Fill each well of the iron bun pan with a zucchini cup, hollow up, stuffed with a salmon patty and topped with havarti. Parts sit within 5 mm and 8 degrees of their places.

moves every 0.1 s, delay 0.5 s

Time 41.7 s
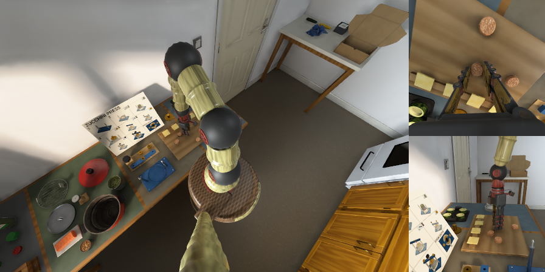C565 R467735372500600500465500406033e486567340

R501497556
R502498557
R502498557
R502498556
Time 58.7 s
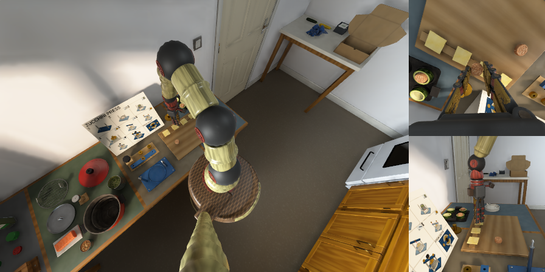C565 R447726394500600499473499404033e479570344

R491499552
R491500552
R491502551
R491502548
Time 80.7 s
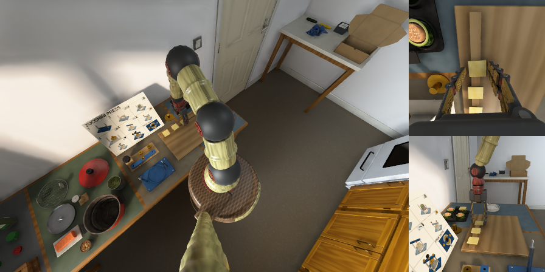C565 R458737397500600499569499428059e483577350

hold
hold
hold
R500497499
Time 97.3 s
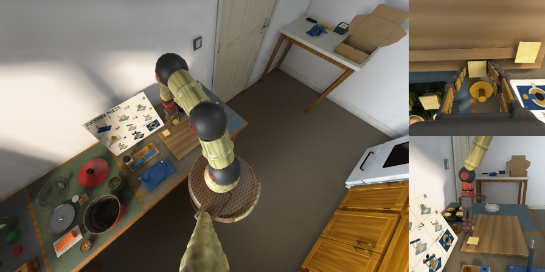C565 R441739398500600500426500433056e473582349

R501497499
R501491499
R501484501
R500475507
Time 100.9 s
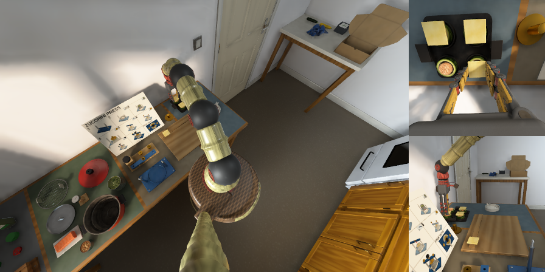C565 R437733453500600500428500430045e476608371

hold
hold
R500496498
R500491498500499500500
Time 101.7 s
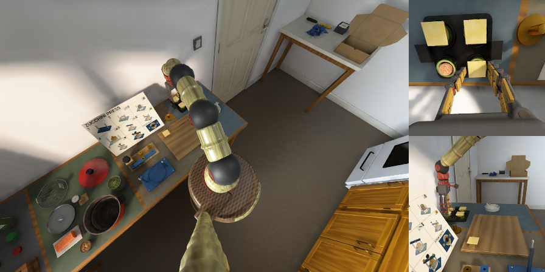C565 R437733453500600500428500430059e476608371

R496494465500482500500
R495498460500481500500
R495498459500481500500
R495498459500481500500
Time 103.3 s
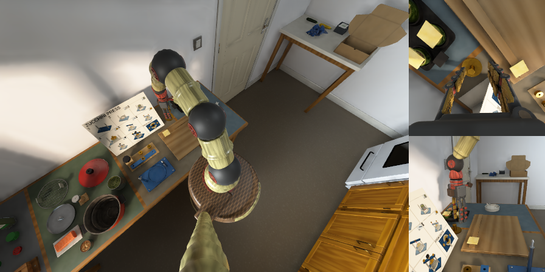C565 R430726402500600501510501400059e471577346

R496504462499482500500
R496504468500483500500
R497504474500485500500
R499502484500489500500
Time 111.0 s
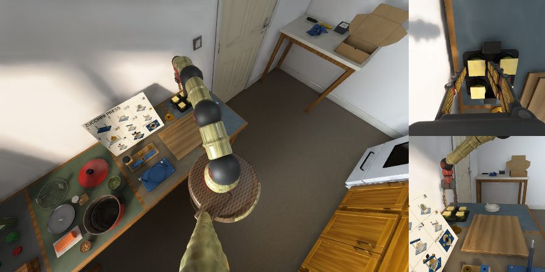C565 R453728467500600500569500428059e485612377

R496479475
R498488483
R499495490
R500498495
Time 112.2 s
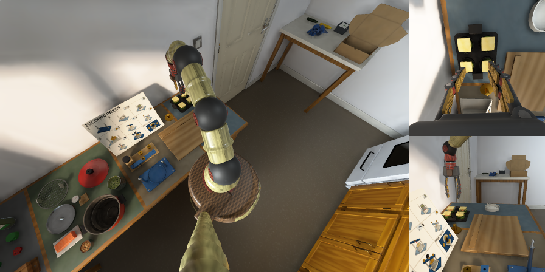C565 R450708450500600500569500428059e485585365

hold
hold
hold
hold
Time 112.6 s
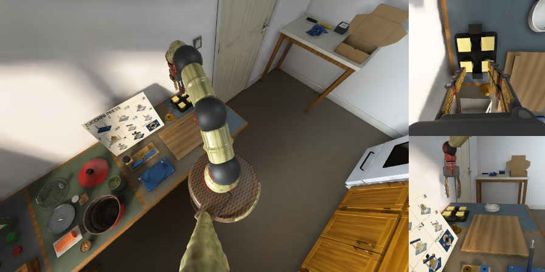C565 R450708450500600500569500428059e485586365

hold
hold
hold
hold
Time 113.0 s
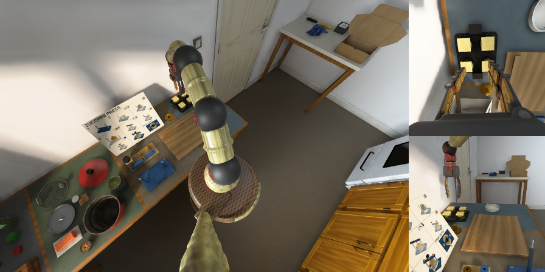C565 R450708450500600500569500428059e485586365

done
